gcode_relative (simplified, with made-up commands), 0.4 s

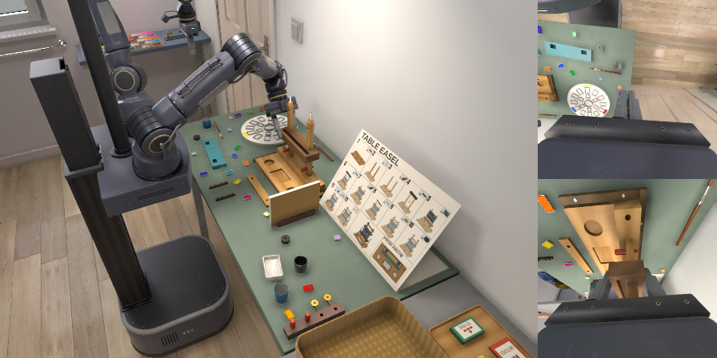R 536 -132 142, 1 -53 -85, 100 2 0, 54. L 338 336 331, 0 0 -100, 0 100 0, 2. Base. Camera -22 -1257 911, 31 73 -62, 91 -41 -4

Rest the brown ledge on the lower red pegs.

T1 G91 G1 X0.5 Y0.0 Z-33.1 A0.0 B0.0 C0.0 S39.0
T2 G91 G1 X0.0 Y0.3 Z-0.6 A0.0 B0.0 C0.0 S5.8
